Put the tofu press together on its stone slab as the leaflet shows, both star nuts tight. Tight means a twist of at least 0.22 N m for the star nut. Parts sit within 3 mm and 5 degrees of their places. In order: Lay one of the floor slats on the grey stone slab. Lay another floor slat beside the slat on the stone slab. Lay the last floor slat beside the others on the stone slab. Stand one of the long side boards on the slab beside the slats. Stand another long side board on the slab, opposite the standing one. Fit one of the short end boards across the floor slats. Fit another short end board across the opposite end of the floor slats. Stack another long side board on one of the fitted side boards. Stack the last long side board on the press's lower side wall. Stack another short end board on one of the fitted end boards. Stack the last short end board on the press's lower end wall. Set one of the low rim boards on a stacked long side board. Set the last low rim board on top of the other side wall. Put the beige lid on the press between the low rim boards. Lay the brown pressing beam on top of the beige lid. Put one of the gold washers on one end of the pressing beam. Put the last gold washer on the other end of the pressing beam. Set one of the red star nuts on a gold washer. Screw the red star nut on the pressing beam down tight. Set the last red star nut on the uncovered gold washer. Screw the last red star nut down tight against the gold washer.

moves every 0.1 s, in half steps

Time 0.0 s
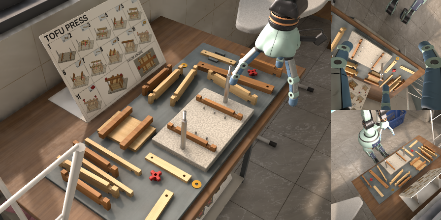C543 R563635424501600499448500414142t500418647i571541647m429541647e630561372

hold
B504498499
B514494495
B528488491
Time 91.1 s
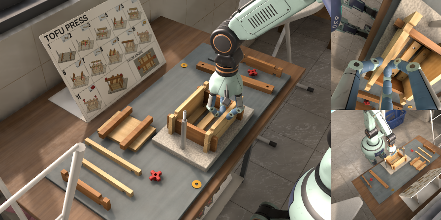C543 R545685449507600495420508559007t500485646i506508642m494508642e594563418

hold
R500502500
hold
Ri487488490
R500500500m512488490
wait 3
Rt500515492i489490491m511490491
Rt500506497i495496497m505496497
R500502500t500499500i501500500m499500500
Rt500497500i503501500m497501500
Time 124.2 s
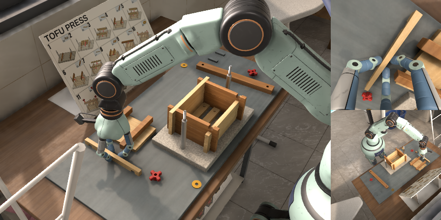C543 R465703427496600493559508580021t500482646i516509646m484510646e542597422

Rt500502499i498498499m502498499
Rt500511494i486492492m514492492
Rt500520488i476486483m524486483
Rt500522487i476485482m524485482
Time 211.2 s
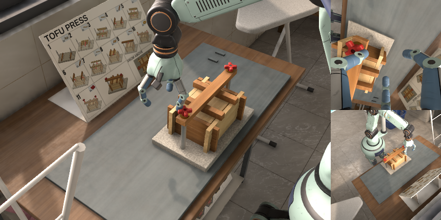C543 R503665444501600499426501567080t500452647i542524646m458524646e579569421

R535498491500462500500
R531500471500462500500t500499500
R520500454500460500500t500497500
R506500445500462500500t500496501
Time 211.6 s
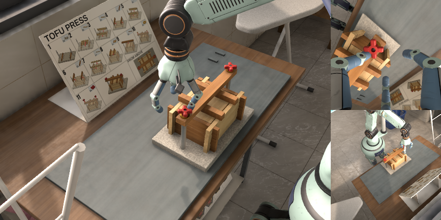C543 R509665439501600499409501542078t500455646i542524646m458524646e585566419

R488500443500462500500t500495500
R471500450500462500500
R459500465500464500500t500498500
R456502481498464499500
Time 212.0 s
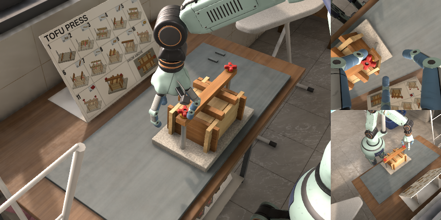C543 R504665429501600500401501515082t500448646i542524646m458524646e582567417

R462502500498462499500t500502500
R472502514499462502500t500504500
R490500524499462502500t500505500
R509500530499462502500t500504500
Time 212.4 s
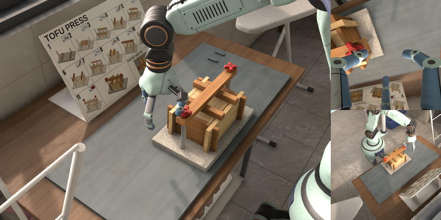C543 R498665430501600499401501486080t500452646i542524646m458524646e577569418

R528500522500462500500
R542500506502462501500
R549500487502462501500
R545500475500466500500t500496501
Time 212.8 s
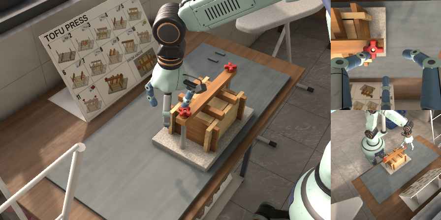C543 R506665432500600500409500458078t500455646i542524646m458524646e583566418

R526500479498478499500
Rt500496500
R501500498t500498500
hold
